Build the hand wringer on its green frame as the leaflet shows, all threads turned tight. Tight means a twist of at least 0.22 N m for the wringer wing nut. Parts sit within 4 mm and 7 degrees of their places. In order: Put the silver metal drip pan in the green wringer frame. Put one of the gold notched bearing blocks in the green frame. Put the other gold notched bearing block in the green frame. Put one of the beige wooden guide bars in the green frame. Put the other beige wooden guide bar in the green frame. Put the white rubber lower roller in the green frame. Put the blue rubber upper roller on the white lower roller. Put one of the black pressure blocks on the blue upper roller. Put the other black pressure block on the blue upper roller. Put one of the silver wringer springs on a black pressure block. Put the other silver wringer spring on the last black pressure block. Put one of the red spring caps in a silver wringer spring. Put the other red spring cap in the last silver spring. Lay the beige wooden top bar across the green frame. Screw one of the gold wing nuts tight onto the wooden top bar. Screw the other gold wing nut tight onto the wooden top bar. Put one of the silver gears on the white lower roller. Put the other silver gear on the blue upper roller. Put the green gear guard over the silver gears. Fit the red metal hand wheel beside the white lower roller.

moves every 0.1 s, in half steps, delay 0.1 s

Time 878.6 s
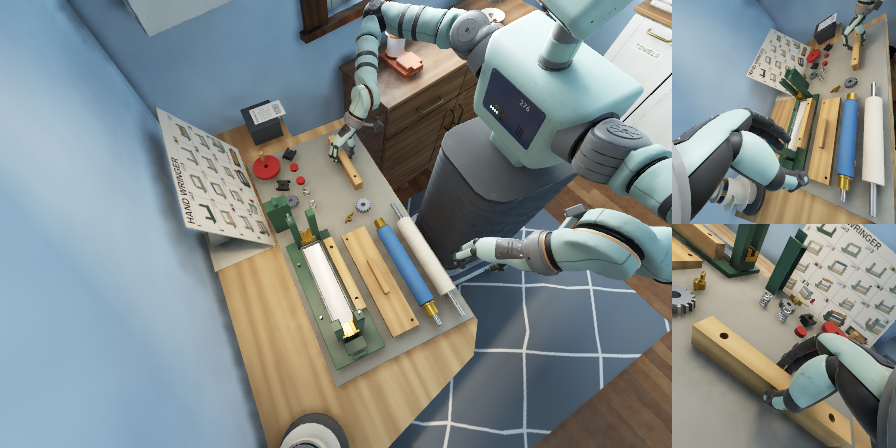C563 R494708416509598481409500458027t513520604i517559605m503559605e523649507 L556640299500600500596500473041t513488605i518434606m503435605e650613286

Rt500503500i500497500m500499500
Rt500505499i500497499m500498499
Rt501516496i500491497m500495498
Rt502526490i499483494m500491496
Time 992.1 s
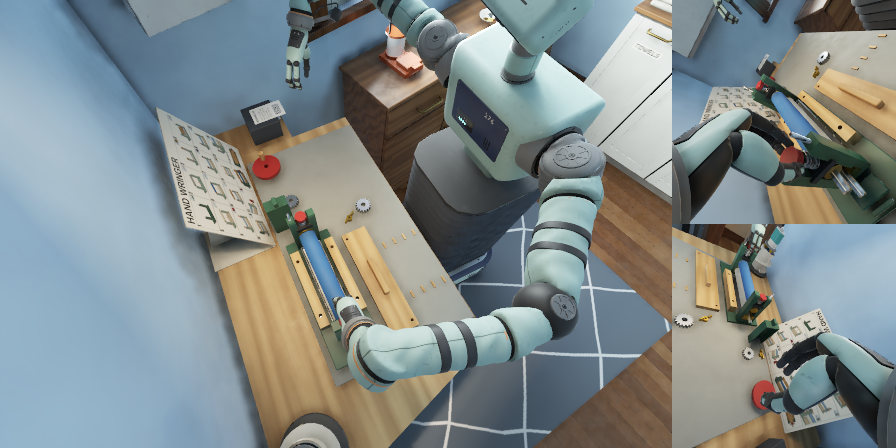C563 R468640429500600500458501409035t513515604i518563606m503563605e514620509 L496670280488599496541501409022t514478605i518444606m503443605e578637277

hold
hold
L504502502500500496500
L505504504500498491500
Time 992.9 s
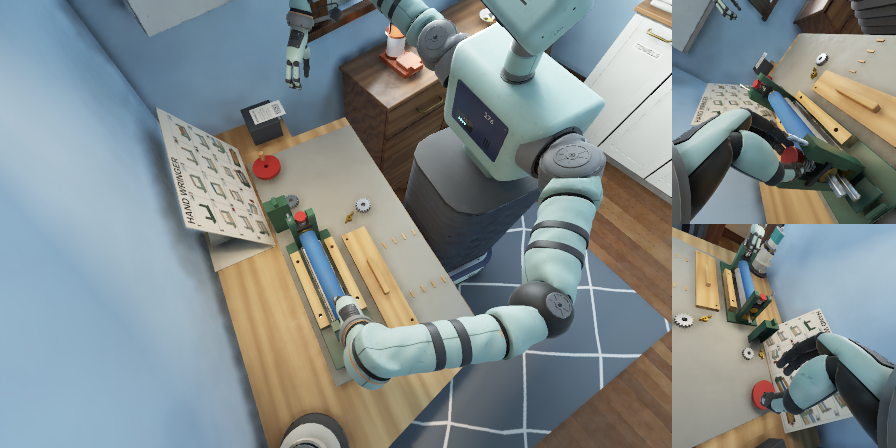C563 R468640429500600500458501409035t513515604i518563606m503563605e514620509 L496671281494600496542499409022t514478605i518445605m503443606e576637278

L504512500t500483495i500510497
Lt500482494i500511497m500508497
Lt500485496i500508498m500506498
Lt500484495i499509497m500507497
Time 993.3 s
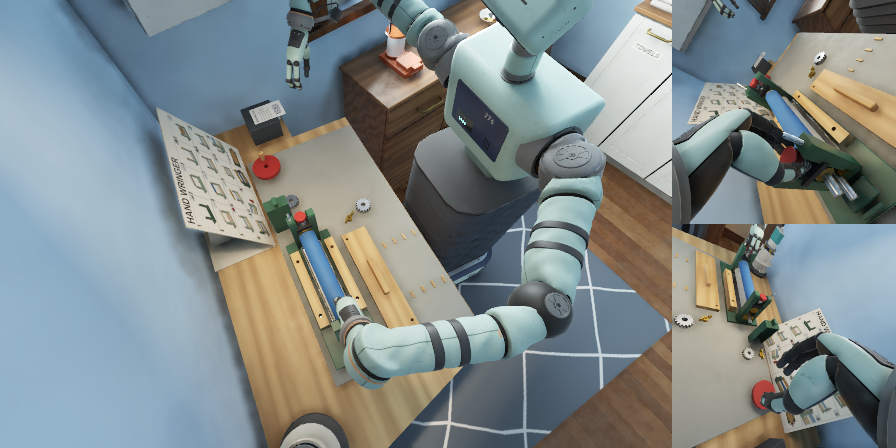C563 R468640429500600500458501409035t513515604i518563606m503563605e514620509 L496673281494600496542499409021t514478605i518445605m503443606e576638278

Lt500487496i499507498m501506498
Lt500496499i500502499m500502499
Lt500501500i500499500m500499500
Lt500501500i500499500m500498500
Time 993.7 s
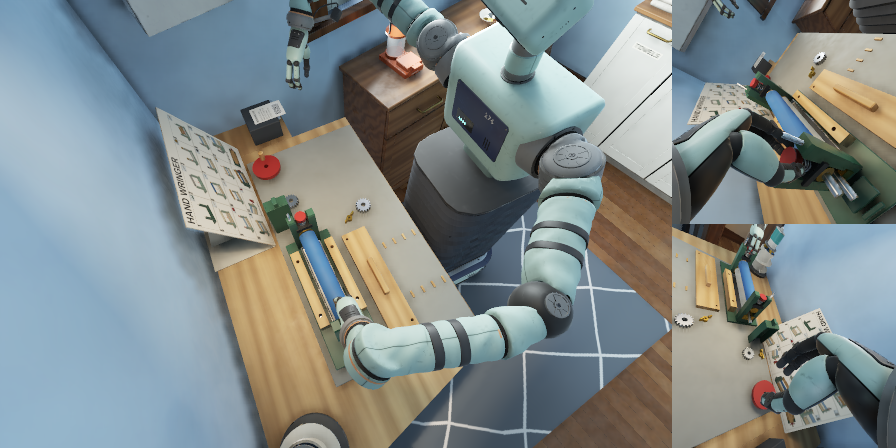C563 R468640429500600500458500409035t513515604i518563606m503563605e514620509 L496673281494600496542499409022t513478605i518445605m503443605e576638278

Lt500501500i500498500m500498500
Lt500502500i500498500m500497500
Lt500505500i500494500m500495500
Li500494500
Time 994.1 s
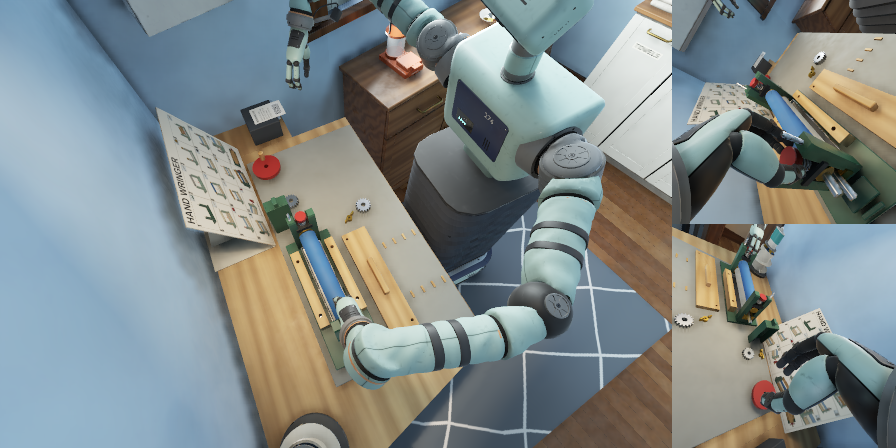C563 R468640429500600500458501409035t513515604i518563606m503563605e514620509 L496673281494600496542499409026t513480605i518443605m503441605e576638278

Lm501497500
Li499498500m501499500
L504498502
L504478502500498500500
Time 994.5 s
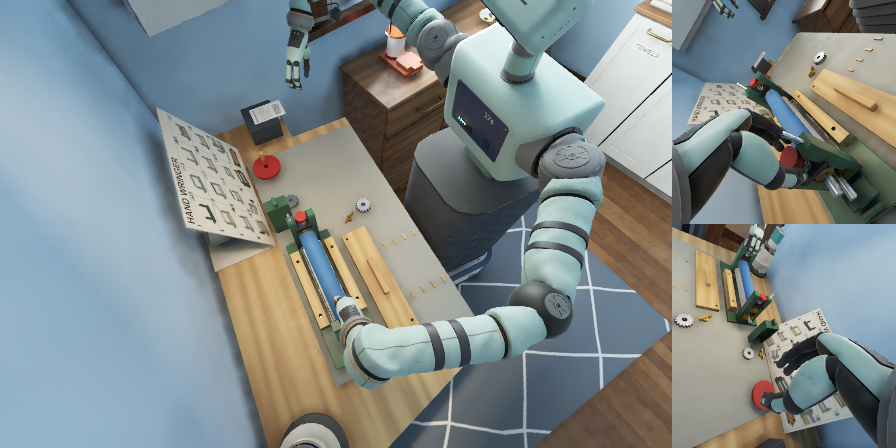C563 R468640429500600500458500409035t513515604i518563606m503563605e514620509 L496673281494600496542499409035t513485605i518437605m503436605e576638278

L506460506500494500500t499502500i500498500m500498500
L509466516500482500500t499507500i500492500m500493500
L516482523502470499500t500513500i500487500m500487500
L518494527503466501500t500517500i500483500m500483500
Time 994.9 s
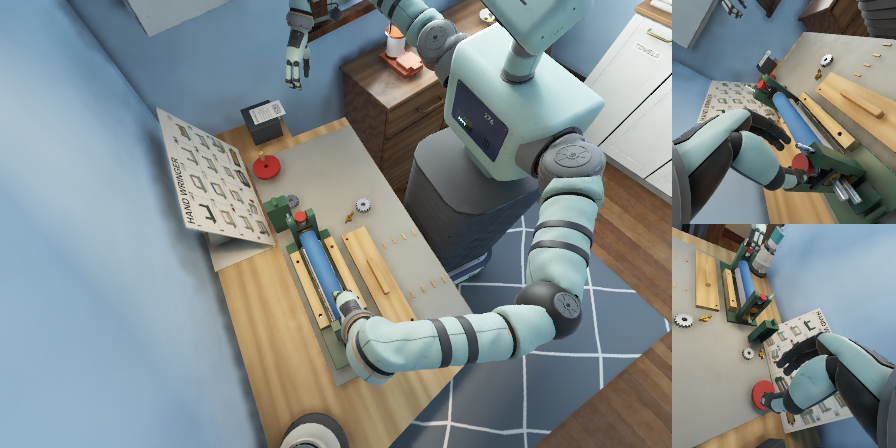C563 R468640429500600500458501409035t513515604i518563606m503563605e514620509 L497667282494600495548499412039t513487605i518435605m504434606e579635276

L518500527503466501500t500519499i500485500m500482500
L519502529504466500500i500490500m500486500
L519504529504464500500i500492499
L518502527503464501500t500503499
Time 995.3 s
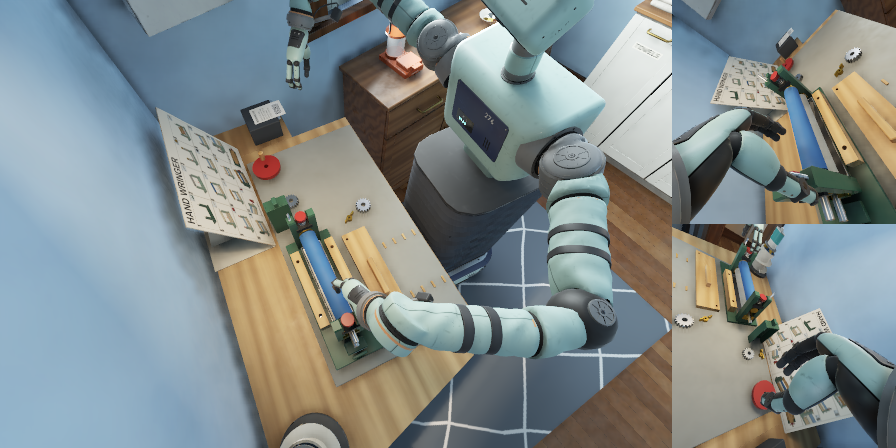C563 R469640429500600500458500409035t513515604i518563606m503563605e514620509 L501666289496600495570500428079t512507604i518416606m504414606e589633273

L518500527502466499500
L518500527502466499500
L519502529503466501500
L517506530503466501500
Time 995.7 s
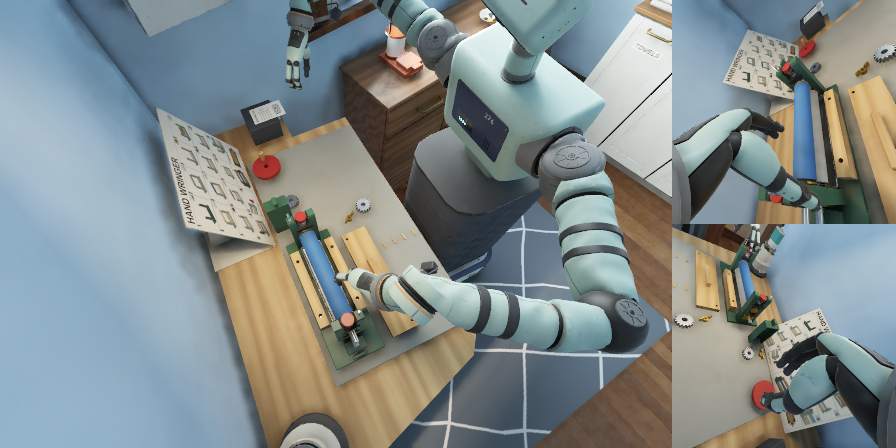C563 R468640429500600500458501409035t513515604i518563606m503563605e514620509 L504666295497600496587500450081t512510603i518412605m504411606e596629271

L516512528502466499500
L518526527502466499500
L518540527504466500500
L518548527504466500500
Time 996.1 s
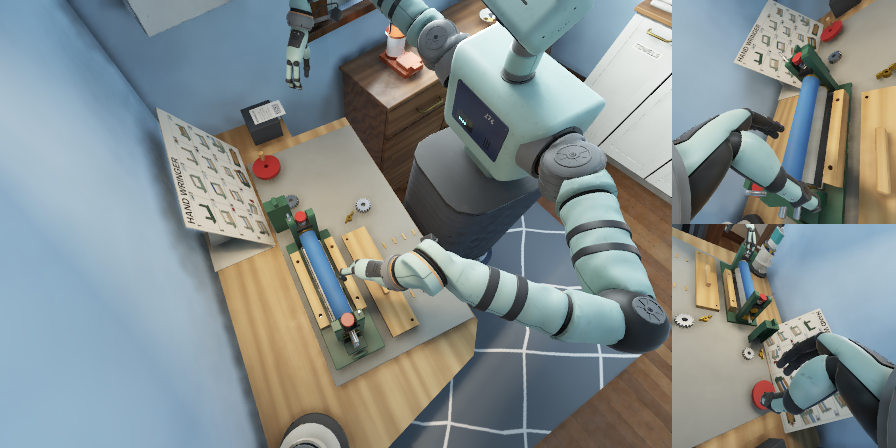C563 R468640429500600500458501409035t513515604i518563606m503563605e514620509 L507669301498600496597501475081t512510603i518412604m504411606e600627271

L516550528503464501500
L517554530502464499500
L519556529502466499500
L518556527503466501500
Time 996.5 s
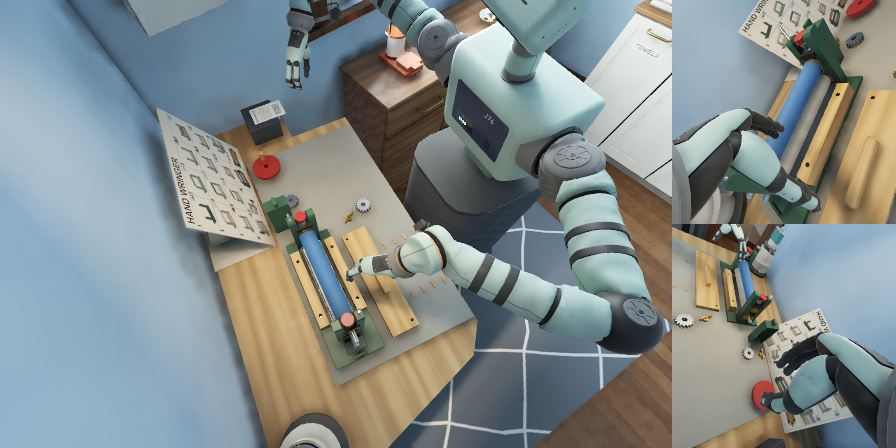C563 R468640429500600500458501409035t513515604i518563606m503563605e514620509 L511680307499600498600501502081t512510603i518412604m504411606e598630271

L518558527503464501500
L518562527502464499500
L518566527502466499500
L512566521502474499500
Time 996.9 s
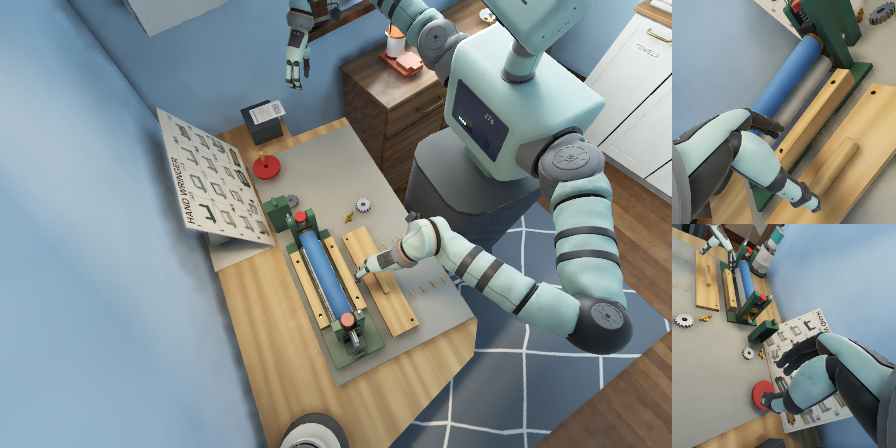C563 R468640429500600500458501409035t513515604i518563606m503563605e514620509 L514692313499600500596501529081t512510603i518412604m504411606e593636272

L508558514500484500500
L506534506500492500500
hold
hold
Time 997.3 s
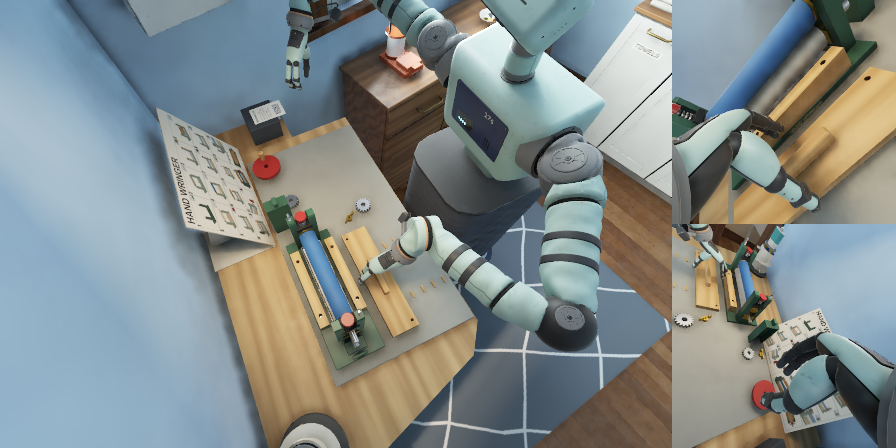C563 R468640429500600500458501409035t513515604i518563606m503563605e514620509 L516704317500600500591500542081t512510603i518412604m504411606e588644273

hold
L502502499
L502506499
L503518501
L504532500
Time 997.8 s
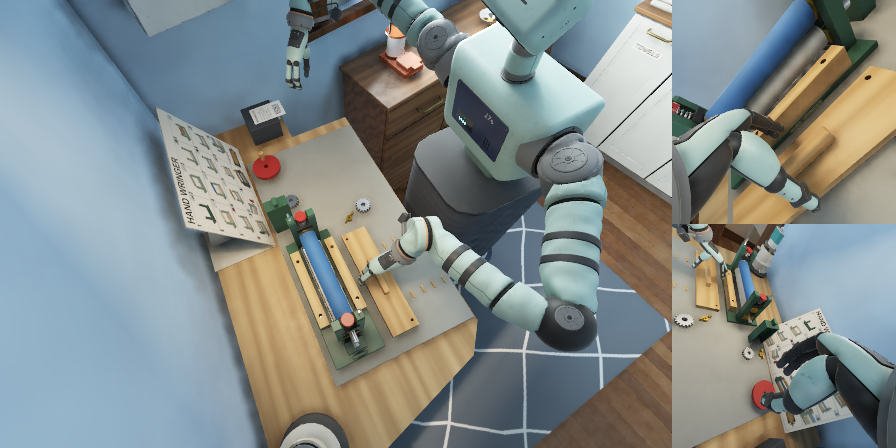C563 R468640429500600500458500409035t513515604i518563606m503563605e514620509 L516704316500600500591500542081t512510603i518412604m504411606e588645273

L503534498498502501500
L502528499
L503524501
L503520501
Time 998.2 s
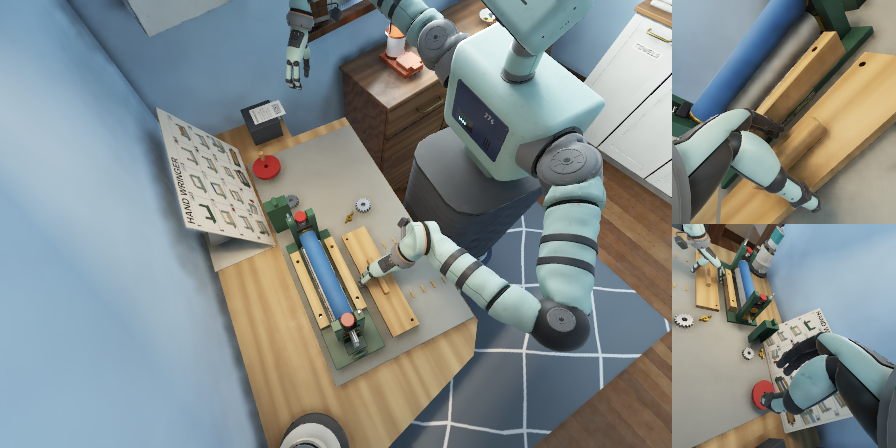C563 R468640429500600500458500409035t513515604i518563606m503563605e514620509 L516710316500600500591500541081t512510603i518412604m504411606e588649274

hold
L502504499
hold
Lt500491501i500505501m500504499
hold
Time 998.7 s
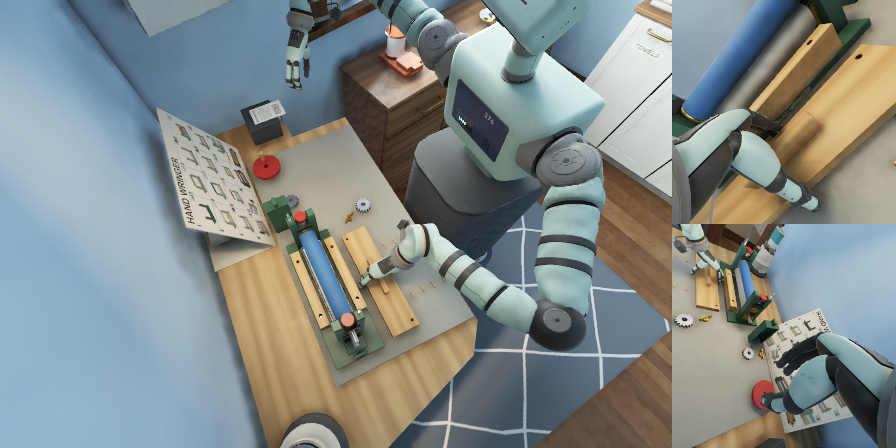C563 R468640429500600500458500409035t513515604i518563606m503563605e514620509 L516713316500600499591501541081t512510603i518412604m504411606e588650274

Lt500492501i500505501m500504500
Li500499500m500505500
Lt500500501i500499500m500506500
hold
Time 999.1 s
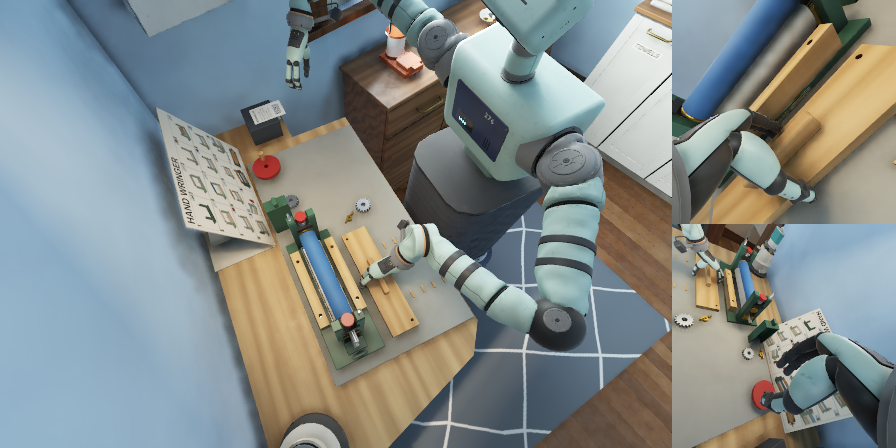C563 R468640429500600500458500409035t513515604i518563606m503563605e514620509 L516713316500600500591501541075t513503604i518414605m504416605e588650274

Lt500490501i500506501m500502500
Lt501480501i500512502m500504501
Lt501473499i500516502m500506500
Lm500508500
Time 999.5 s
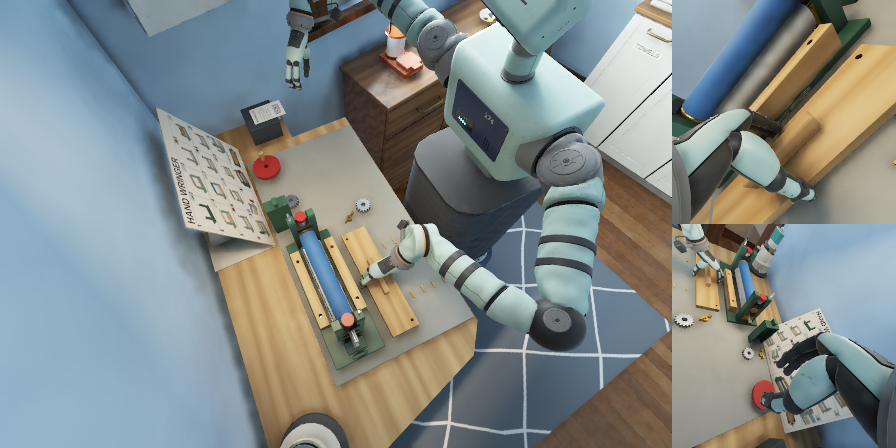C563 R468640429500600500458500409035t513515604i518563606m503563605e514620509 L516713316500600500591501541072t513501605i518417606m504417605e588650274

L502498499
L500490500i499514502
L501478502t501477500
L503466501
L503458501
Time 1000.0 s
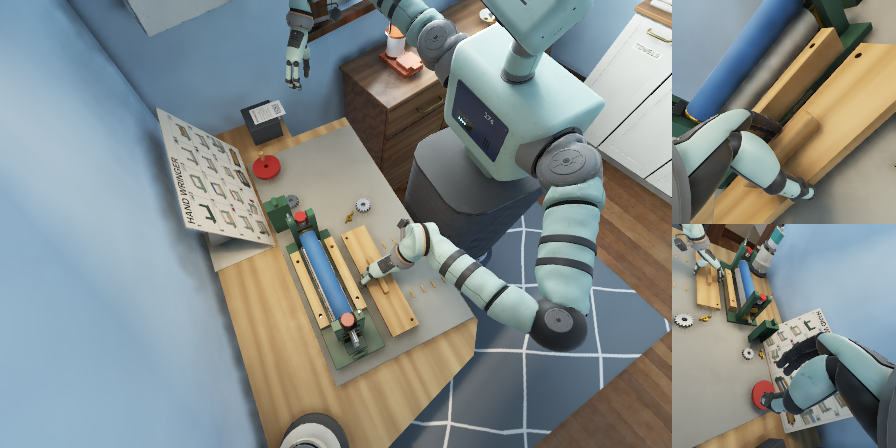C563 R468640428500600500458501409035t513515604i518563606m503563605e514620509 L516710316500600500591501541071t513500605i518417606m504417605e588649274

L503456501
L502468499
L502486499
Le496484500
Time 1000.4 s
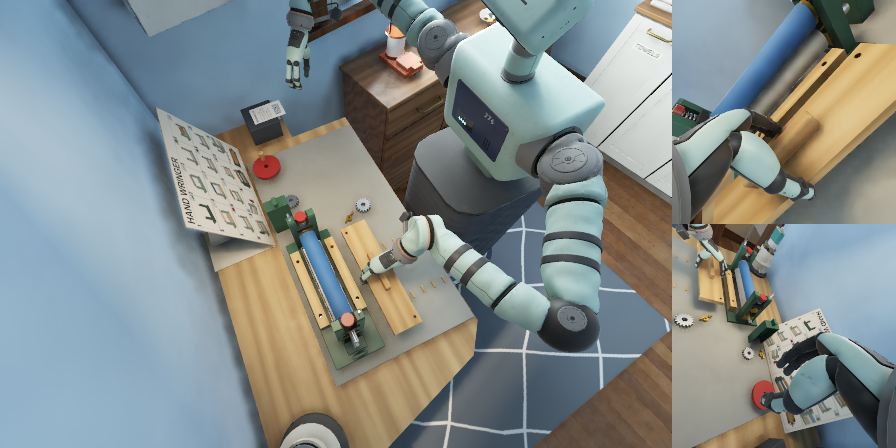C563 R468640429500600500458500409035t513515604i518563606m503563605e514620509 L516702316499600499591501541071t513501605i518417606m504417605e589644273

hold
hold
L503500501
L497480499
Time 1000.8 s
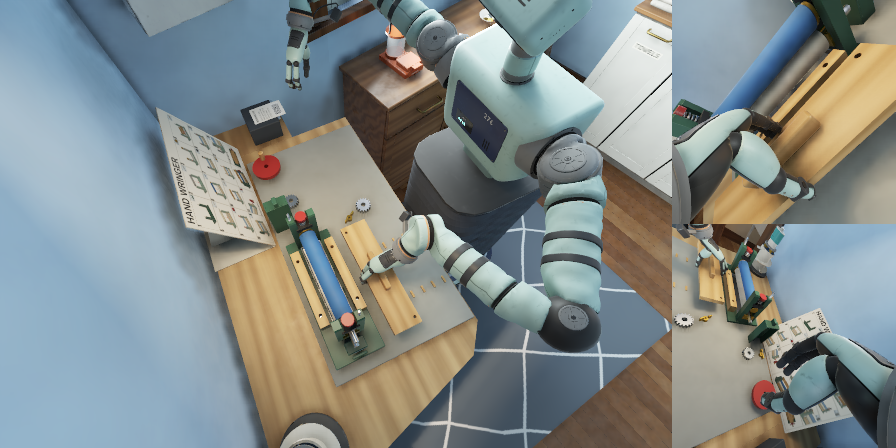C563 R468640429500600500458501409035t513515604i518563606m503563605e514621509 L516702316500600500591501541071t513501605i518417606m504417605e588643273

L486446499
L476420498
L473404497
L471396498
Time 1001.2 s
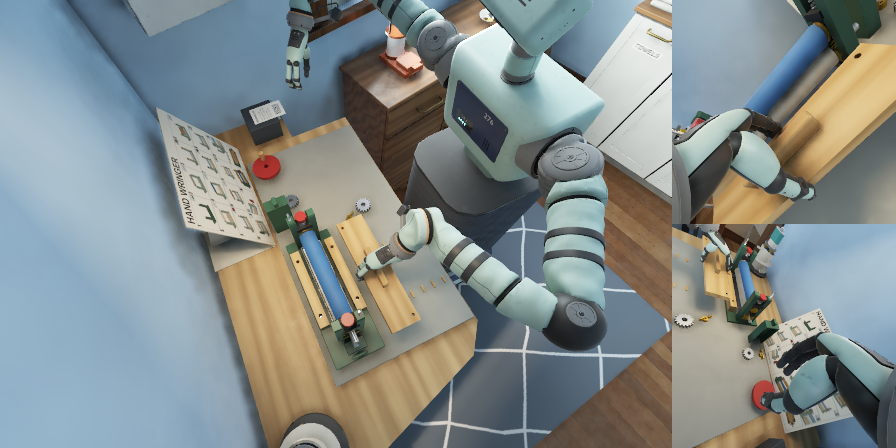C563 R468640429500600500458501409035t513515604i518563606m503563605e514621509 L513691316500600500591501541071t513501605i518417606m503417605e587637273

L470396496
L470398496
L468398497500500500500
L459406496
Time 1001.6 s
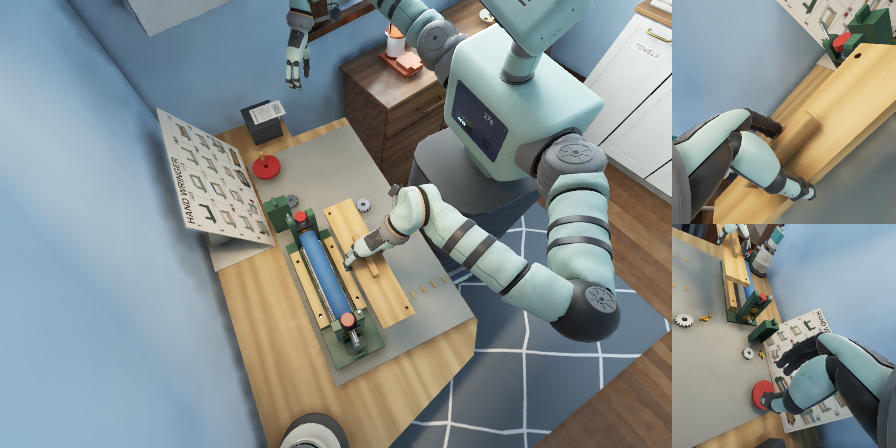C563 R468640429500600500458501409035t513515604i518563606m503563605e514621509 L506668315500600500591500541071t513501605i517417606m503417605e584625275

L446424494
L429452492500500500500t500477500i500514502
L412484491
L421516490498500501500
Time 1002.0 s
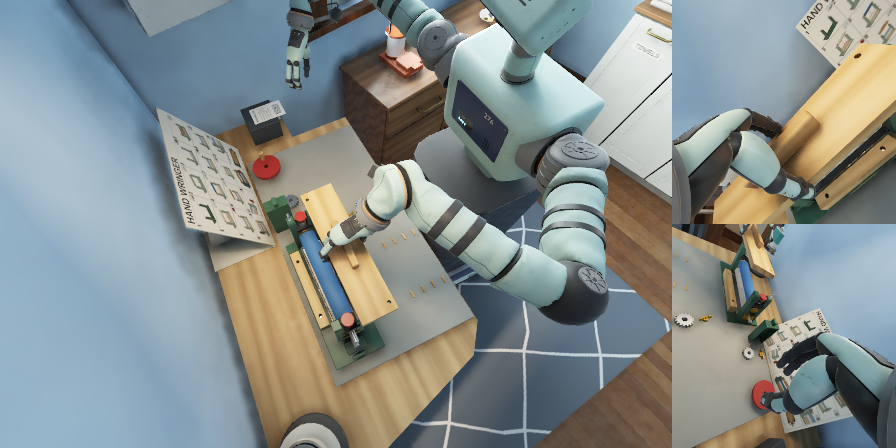C563 R468640429500600500458501409035t513515604i518563606m503563605e514621509 L493651314501600500591499541071t513501605i518417606m503417605e575619281

L457546493
L487546498
L502524499
hold
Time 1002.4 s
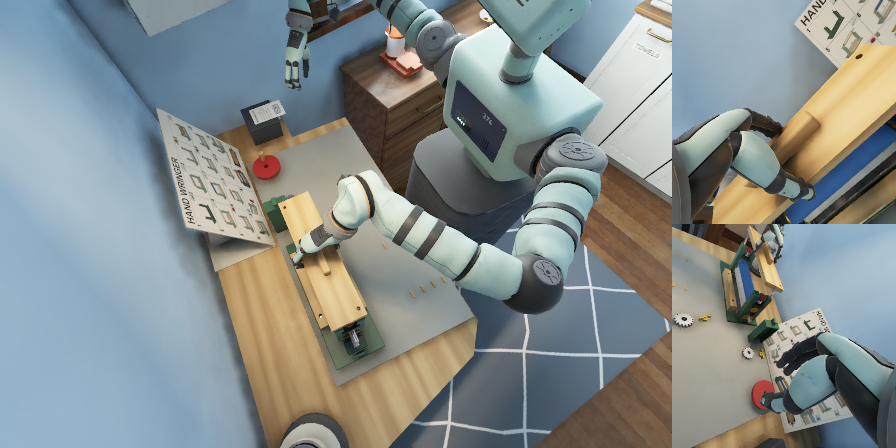C563 R468640429500600500458501409035t513515604i518563606m503563605e514621509 L481658312501600500591499541071t512501605i518417606m504417605e567624284

hold
hold
L503506498
L503510498
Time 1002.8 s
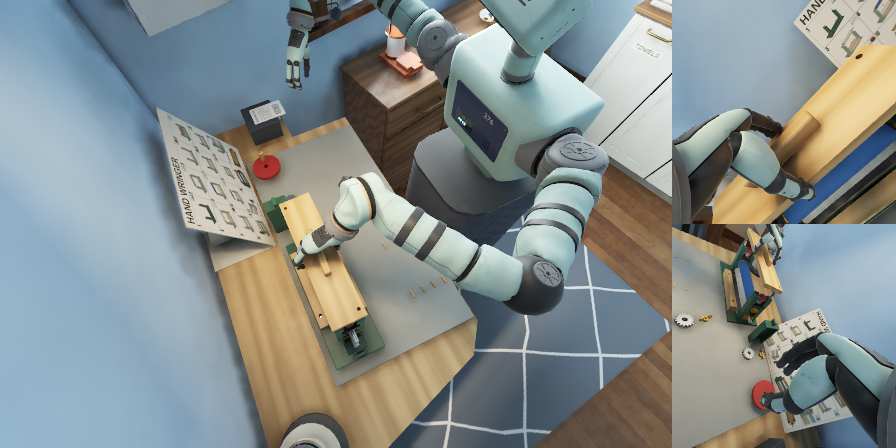C563 R468640429500600500458500409035t513515604i518563606m503563605e514621509 L481658312501600500591500541071t512501605i518417606m504417605e567624284

L504510500499498503500
L505510501
L504508500
L502506499
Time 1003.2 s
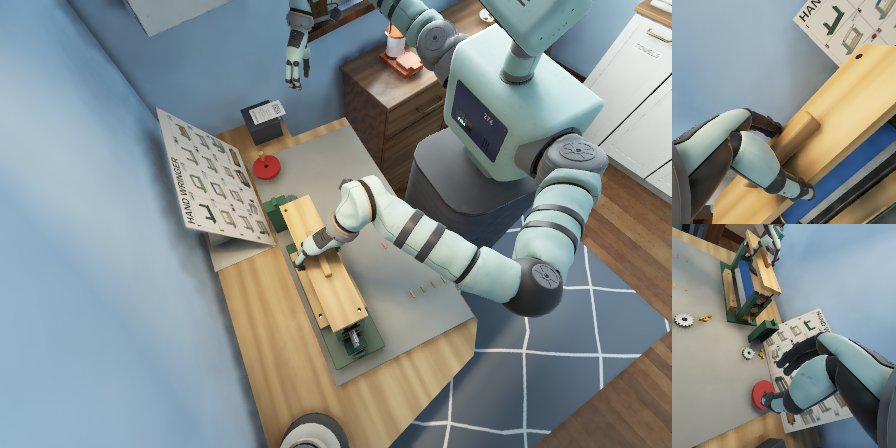C563 R468640429500600500458500409035t513515604i518563606m503563605e514621509 L481661312500600499591501542071t512501605i518417606m504417605e568625284

hold
hold
L503500501
L505502501
